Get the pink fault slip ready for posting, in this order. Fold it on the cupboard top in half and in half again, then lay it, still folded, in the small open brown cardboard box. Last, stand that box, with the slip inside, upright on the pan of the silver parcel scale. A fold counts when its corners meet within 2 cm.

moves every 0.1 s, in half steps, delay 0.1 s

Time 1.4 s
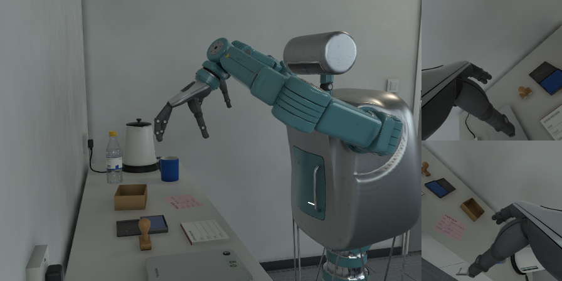C510 R504528628500600500403500477096t515488623i521606624m504606625e577501684 L483537508500600500597500523096t515512623i521394624m504394625e545514456

hold
R501494502 L500494500e495506504
R503480500e494492505 L503478500e493508508
R503464500e491480508 L504462502e493502513
R503452500e492466506 L503450500498500501500e492492519
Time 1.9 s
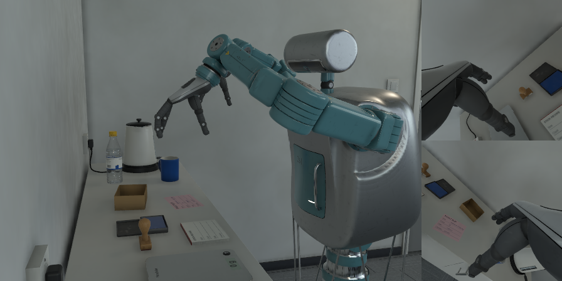C510 R504524628500600500403500477096t515488623i521606624m504606625e576499685 L483532508500600500597500523096t515512623i521394624m504394625e544515457

R501450502e497458503 L500450500e495486519
R500460500e500460503 L500462500500500500500e498482514
R499464498e500462503 L500466500e502482512
R499464498e500462503 L500464500e501482514
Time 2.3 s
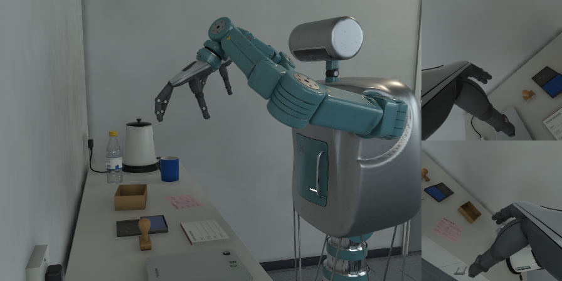C510 R505514629500600500403500477096t515488623i521606624m504606625e575490685 L484523508500600500597500523096t515512623i521394624m504394625e543511461

R500464500e500460503 L498464501e500484516
R497466500e500460503 L497468500e498486517
R496476498e497466505 L497478500e500494516
R496490498e495484504 L496494498e496508514
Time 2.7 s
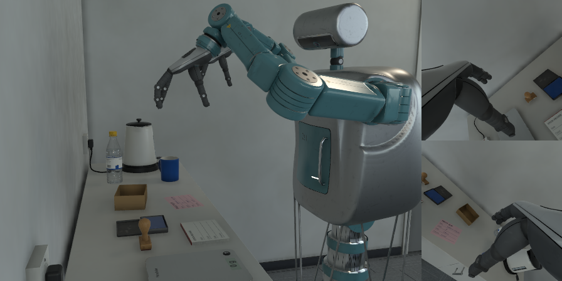C510 R504507629500600500403500477096t515488623i521606624m504606625e575483685 L483516508500600500597500523096t515512623i521394624m504394625e543508463

Le495512509
hold
R500498500 L500496500500500500500
hold
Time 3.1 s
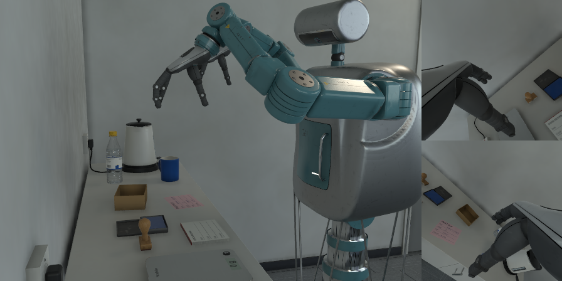C510 R504507628500600500403500477096t515488623i521606624m504606625e574481686 L483516508500600500597500523096t515512623i521394624m504394625e543510465

R501510502t500503501i500497501m500497500
R498550501t500504501i500498501m500499500
R497588500t500511503i500493502m500496501
R491600492500498500500t500504501i500496501m500495500
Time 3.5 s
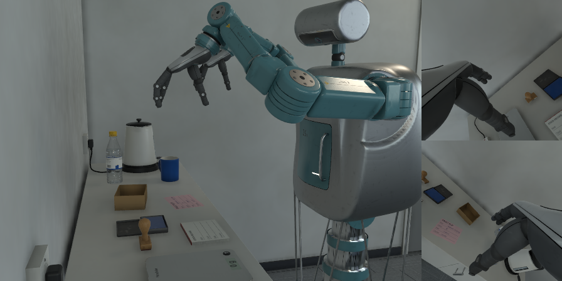C510 R504517628500600500403500477096t515493624i521602625m504604625e572488689 L483516508500600500597500523096t515512623i521394624m504394625e543510465

R486592486500494500500t500505500i500497500
R486570483500480500500t500501499m500496499
R489548486500468500500t500502499i500500498m500495500
R488538489500464500500t500503499i500498498m500495500
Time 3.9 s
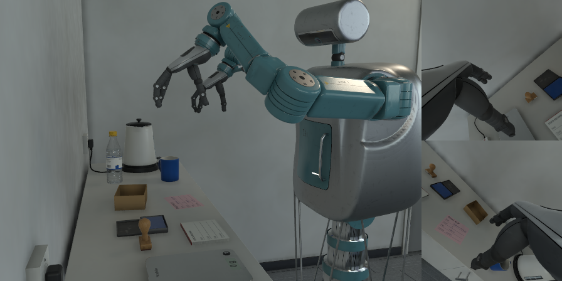C510 R501533625500600500407500464085t515497624i521596627m504598625e568497691 L483516508500600500597500523096t515512623i521394624m504394625e543510465

R486538488500462500500t500504500i500496498m500495500
R483542485500462500500t500504500i500499499m500495500
R482542484501462502500t500505500i500496500m500495500
R482544481500462500500t500502500i500498500m500499500
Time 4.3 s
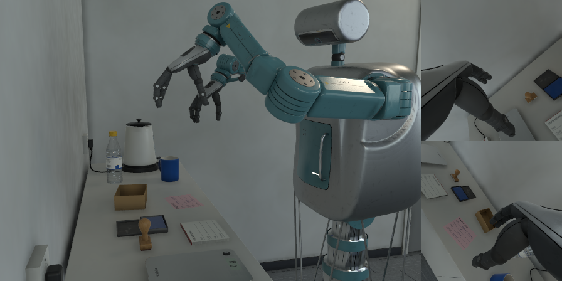C510 R498541623500600500418500442077t515501624i521592625m504593625e566501691 L483516508500600500597500523096t515512623i521394624m504394625e543510465

R482544481500464500500t500508500i500494500m500498500
R481544482500464500500t500503500i500498500m500497500
R481544482500462500500t500505500i500495500m500495500
R481544482500462500500t500503500i500496500m500495500
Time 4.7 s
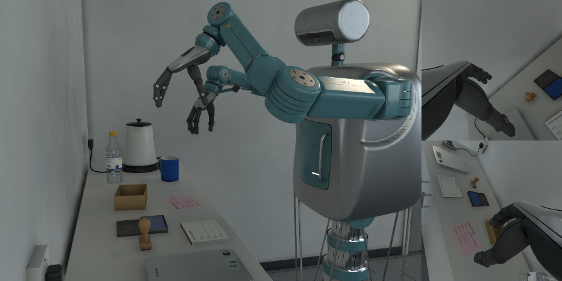C510 R493551618500600500440500420066t515507624i521587625m504589625e555516689 L483516508500600500597500523096t515512623i521394624m504394625e543510465

R482544484498462501500t500505500i500495500m500495500
R482542484498462501500i500496500m500495500
R485542484501464502500t500505500i500495500m500495500
R483544483501464502500m500495500
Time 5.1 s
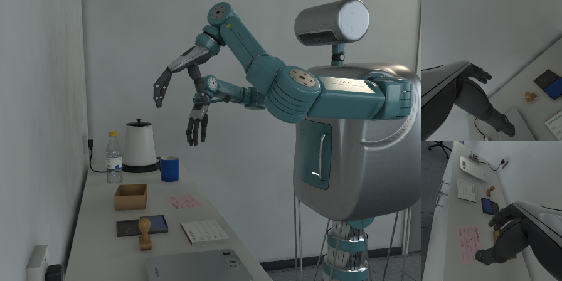C510 R490561615500600500465500406055t515512624i521582625m504583625e548529684 L483516508500600500597500523096t515512623i521394624m504394625e543510465

R482546484501462502500t500506500i500496500m500498500
R481552482500462500500t501516498i500490499m500495499
R479556481500462500500t500503500i500495500m500495500
R481558482501462502500t500501500
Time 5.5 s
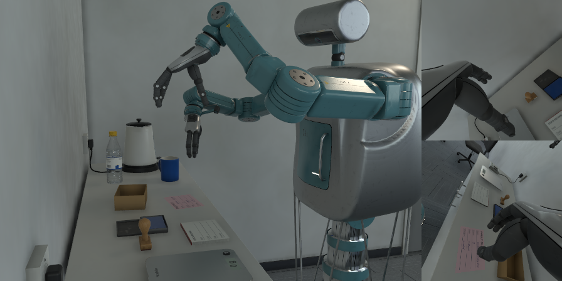C510 R486570611500600499489499401040t516522624i521574625m504578625e542537678 L483516508500600500597500523096t515512623i521394624m504394625e543510465

R483556483501464502500t500502500i500497500
R483556483500464500500t500511498i500493499m500498499
R482556484500462500500t500503500i500497500m500495500
R483556485501462502500t500501500i500498500m500497500
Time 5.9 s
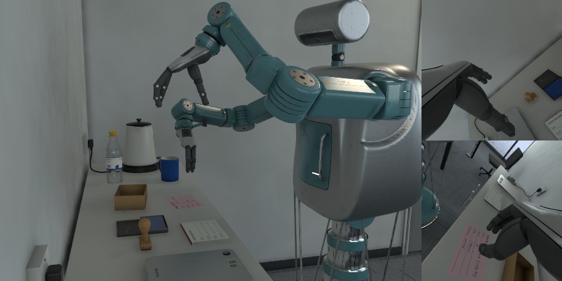C510 R482584607500600500521499402029t516527623i521569625m504574625e533546666 L483516508500600500597500523096t515512623i521394624m504394625e543510465

R485554484501462502500t500504500i500496500m500496500
R485554484501464502500t500499501i500499500m500497500
R486550486500466500500t500502500i500498500m500498500
R491530492500480500500t500509498i500494499m500496499
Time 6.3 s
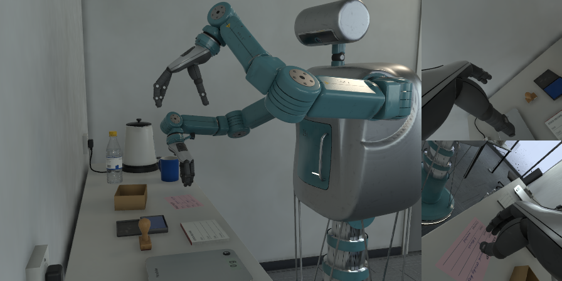C510 R479596604500600500546499411027t515527624i521567625m504570625e526550655 L483516508500600500597500523096t515512623i521394624m504394625e543510465

Rt500501500i501500500m499500500
Rt500496501i500503501m500499501
hold
R498506501500500500500t500493501i500505501m500503501
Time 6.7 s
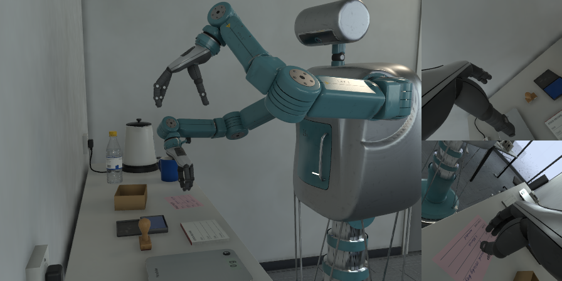C510 R478597604500600500549500413027t515527624i521568626m504568626e526550654 L483516508500600500597500523096t515512623i521394624m504394625e543510465

R492532499i500503500m500503500
R488554497497500500500
R492546496
R497526500t500499500
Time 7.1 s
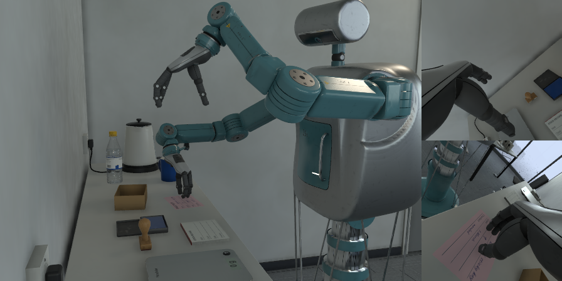C510 R476605603501600499549498413033t515523625i521571626m504571626e525553650 L483516508500600500597500523096t515512623i521394624m504394625e543510465

R500514500500500500500
R500512500
R500508500
hold
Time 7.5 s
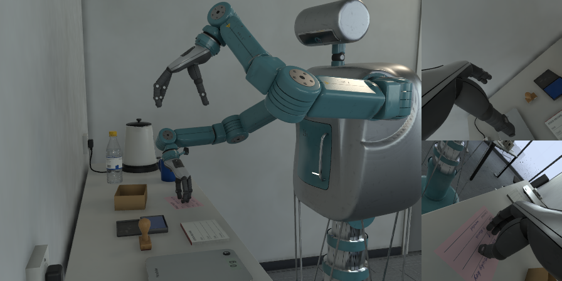C510 R476608603501600498549498413034t515523624i521571626m504571626e525553650 L483516508500600500597500523096t515512623i521394624m504394625e543510465

hold
R500504500
R500506500
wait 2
R500504500
R501502502499502498500
R503502507499516498500t499499500
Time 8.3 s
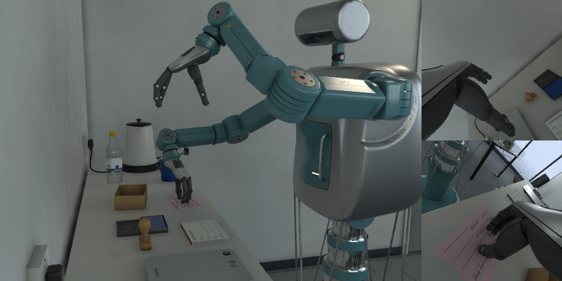C510 R476608603500600499548499413034t515523624i521571626m504571626e525554650 L483516508500600500597500523096t515512623i521394624m504394625e543510465

R506502513500530500500
R507502518500536500500t500499500
R507502518499538498500e535500546
R507502518499540498500t501499500
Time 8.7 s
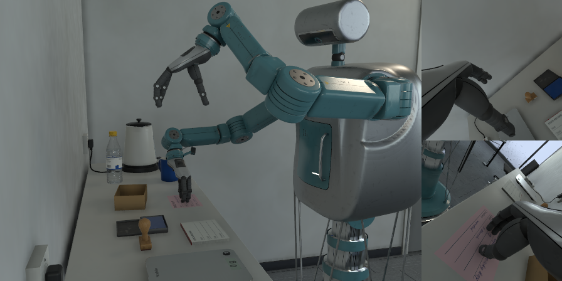C510 R477608606500600499526499403034t514523624i521571626m504571626e531554658 L483516508500600500597500523096t515512623i521394624m504394625e543510465

R507502518500540500500
R507502518498538501500
R507502518498538501500
R507502518500538500500t501499501
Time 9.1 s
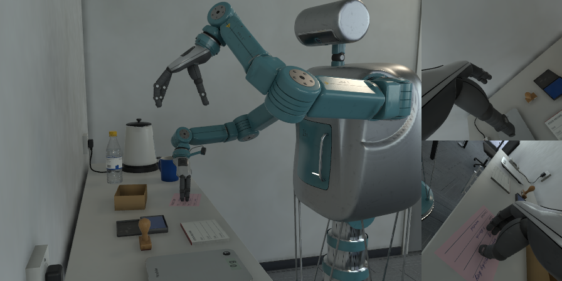C510 R479608610499600498497498400034t514523624i521571626m504571626e539554667 L483516508500600500597500523096t515512623i521394624m504394625e543510465

R507502518499538498500
R507502518499538498500t502498501
R508502517500538500500
R507502518500538500500
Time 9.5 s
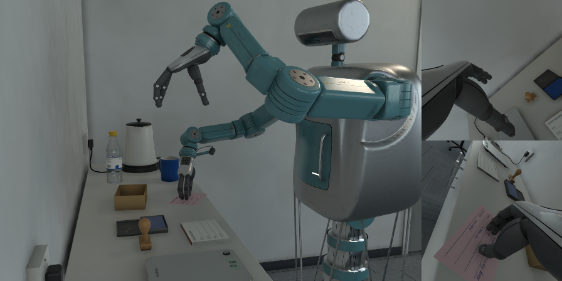C510 R480608613500600499473499404034t515523625i521571626m504571626e544552672 L483516508500600500597500523096t515512623i521394624m504394625e543510465

R507502518498538501500t501498500
R507502518498538501500
R507502515500538500500
R507502515500538500500t500499500
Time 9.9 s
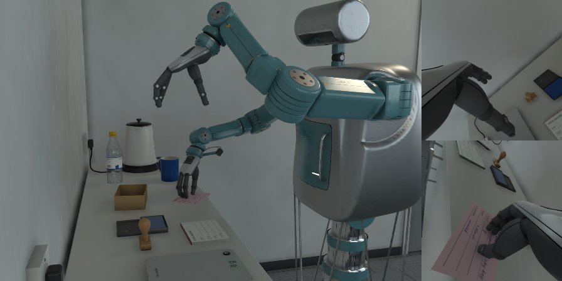C510 R482608617499600499444498417035t516522625i521571626m504571626e552548679 L483516508500600500597500523096t515512623i521394624m504394625e543510465

R507502518500538500500
R507502518500538500500t499499500
R507502518500538500500
R505502516500540500500
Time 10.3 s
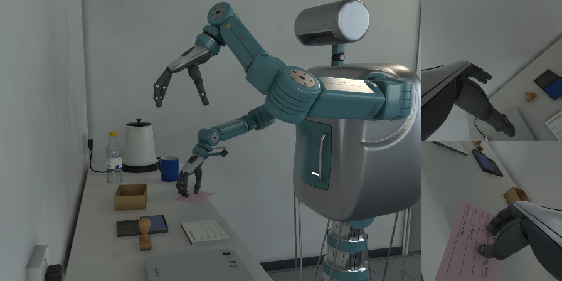C510 R483608621498600499423498436034t516522625i521571626m504571626e556545682 L483516508500600500597500523096t515512623i521394624m504394625e543510465

R505502516500540500500
R505502516500538500500
R507502518500538500500t499499500
R507502518500538500500
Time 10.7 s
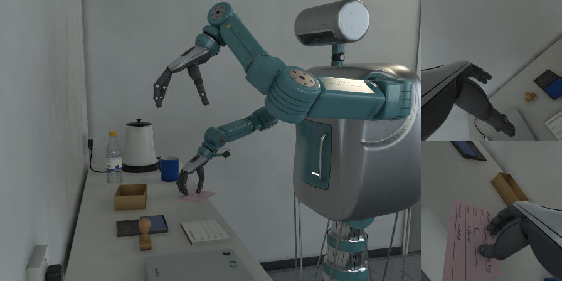C510 R484608624498600500409498458034t515522624i521571626m504571626e559546683 L483516508500600500597500523096t515512623i521394624m504394625e543510465

R507502515500536500500
R503502510500522500500
R501502504500508500500
hold
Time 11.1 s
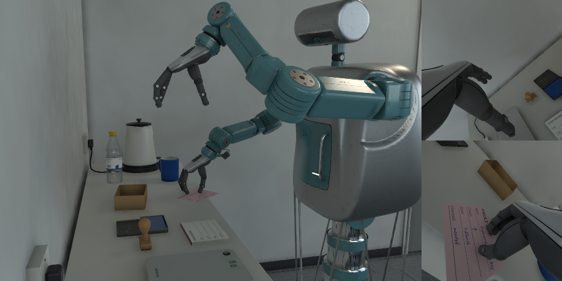C510 R485608627498600500403498477034t515522624i521571626m504571626e562550682 L483516508500600500597500523096t515512623i521394624m504394625e543510465

hold
R499502498501500494500
R499502498502500490500t500500499
R499502498502500493500t501500500
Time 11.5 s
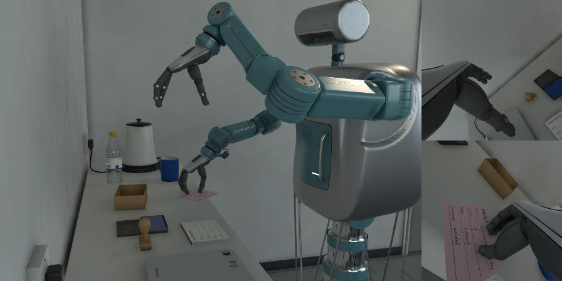C510 R485608627502600500403502478035t514522624i521571625m504571625e561550682 L483516508500600500597500523096t515512623i521394624m504394625e543510465

R500502500i500501500
hold
hold
R500504500500500503500
R503504500498502507500
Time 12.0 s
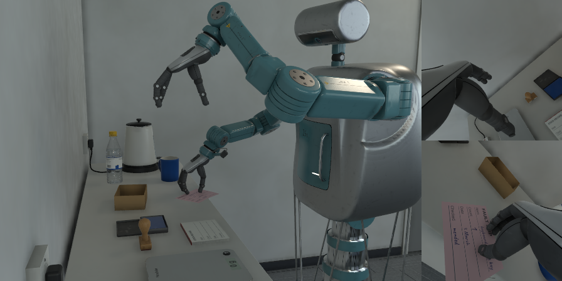C510 R485608627502600501403502478034t515522624i521571625m504571625e561550682 L483516508500600500597500523096t515512623i521394624m504394625e543510465

R500504503499516506500
R497502505500530503500
R495502507500536500500
R495504507500538500500t500501500
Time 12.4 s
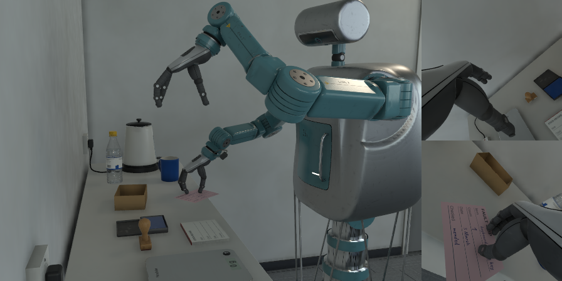C510 R485608627499600500400499492035t515522624i521571625m504571625e562553680 L483516508500600500597500523096t515512623i521394624m504394625e543510465

R494502505500538500500
R494502505500538500500t500501500
R495504507500540500500
R495504507500540500500
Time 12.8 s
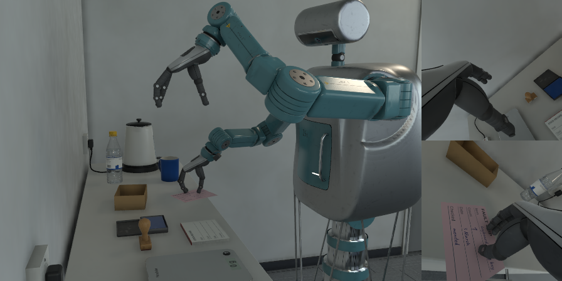C510 R483608629500600500402500520035t515522624i521571625m504571625e562561675 L483516508500600500597500523096t515512623i521394624m504394625e543510465

R495502507500538500500t500501500
R495504507500538500500
R495504507500538500500
R497502505502536499500
